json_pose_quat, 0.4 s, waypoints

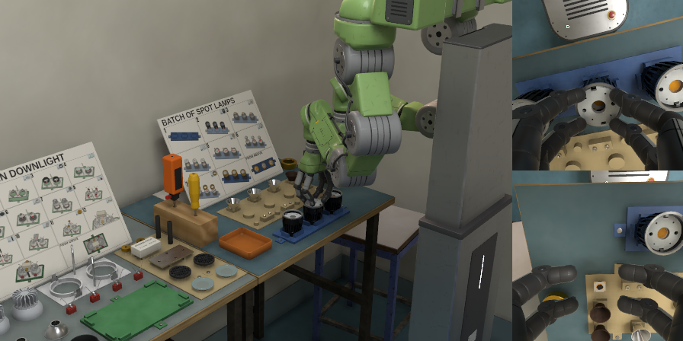R 391 -185 116, 0 0 -100, 0 100 0, 38, tips 18 -27 130, 18 28 131, -18 28 130, -18 -28 131. L 348 1 83, 0 0 -100, 25 97 0, 24, tips 19 19 146, 18 -20 146, -18 -20 146, -18 22 147. Base. Camera -807 1560 995, 61 -69 -39, -75 -66 0
{"right": {"position": [0.391, -0.185, 0.116], "rotation": [0.000, 0.001, -1.000, -0.001], "gripper": 0.038, "thumb": [0.018, -0.027, 0.130], "index": [0.018, 0.028, 0.131], "middle": [-0.018, 0.028, 0.130], "ring": [-0.018, -0.028, 0.131]}, "left": {"position": [0.348, 0.001, 0.083], "rotation": [0.000, 0.126, 0.992, 0.000], "gripper": 0.024, "thumb": [0.019, 0.019, 0.146], "index": [0.018, -0.020, 0.146], "middle": [-0.018, -0.020, 0.146], "ring": [-0.018, 0.022, 0.147]}, "base": [0.000, 0.000, 0.000]}

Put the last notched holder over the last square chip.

{"right": {"position": [0.391, -0.185, 0.115], "rotation": [0.005, -0.006, -1.000, 0.000], "gripper": 0.016, "thumb": [0.018, -0.014, 0.130], "index": [0.018, 0.015, 0.131], "middle": [-0.018, 0.015, 0.131], "ring": [-0.018, -0.016, 0.131]}, "left": {"position": [0.349, 0.000, 0.084], "gripper": 0.053, "thumb": [0.018, 0.034, 0.147], "index": [0.018, -0.035, 0.147], "middle": [-0.018, -0.035, 0.147], "ring": [-0.018, 0.034, 0.147]}}
